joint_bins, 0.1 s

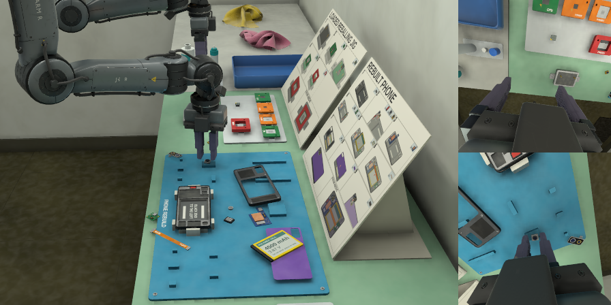R joints -6 3 -32 92 13 -85 122, 342 -76 34, 0 -1 -100, -97 23 0, 23. L joints -15 -3 14 117 11 -101 -28, 330 335 146, 2 -2 -100, -4 -100 2, 94. Torso joints 609. Base. Camera 358 -1350 706, 3 88 -47, 100 -3 -1

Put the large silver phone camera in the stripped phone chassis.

128 128 128 128 128 128 128 61 128 128 128 128 128 128 128 255 128 128 128 128
